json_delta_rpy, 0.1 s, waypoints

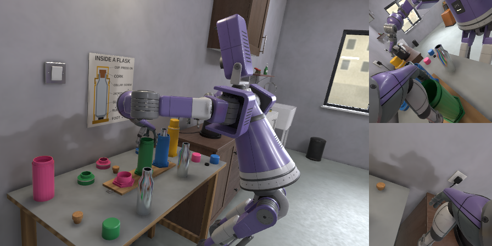R 468 -351 173, 1 -1 -100, 93 -36 1, 85, tips 14 -3 124, 24 96 126, 7 97 125, -10 40 66. L 438 181 165, 1 0 -100, 28 96 1, 81, tips 15 1 124, 24 -95 126, 6 -95 125, -10 -42 61. Base. Camera -246 1052 571, 47 -85 -24, -85 -51 13

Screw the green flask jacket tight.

{"right": {"position": {"x": -0.3, "y": 0.5, "z": 0.7}, "rotation": {"roll": 0.1, "pitch": 0.0, "yaw": -0.2}, "thumb": {"thumb_x": -1.0, "thumb_y": -0.2, "thumb_z": -0.1}, "index": {"index_x": 0.5, "index_y": -0.7, "index_z": 0.0}, "middle": {"middle_x": 0.0, "middle_y": 0.2, "middle_z": 0.0}, "ring": {"ring_x": 0.0, "ring_y": -0.2, "ring_z": -0.4}}, "left": {"position": {"x": 0.0, "y": 0.2, "z": 0.4}, "rotation": {"roll": 0.1, "pitch": 0.1, "yaw": 27.8}, "grip": 0.83, "thumb": {"thumb_x": 0.2, "thumb_y": 0.0, "thumb_z": 0.0}, "index": {"index_x": -0.5, "index_y": 1.2, "index_z": 0.0}, "middle": {"middle_x": -0.1, "middle_y": 1.0, "middle_z": 0.0}, "ring": {"ring_x": 0.0, "ring_y": 1.1, "ring_z": 4.4}}, "base": {"forward": -0.2, "left": 0.1, "turn_left": 0.0}}
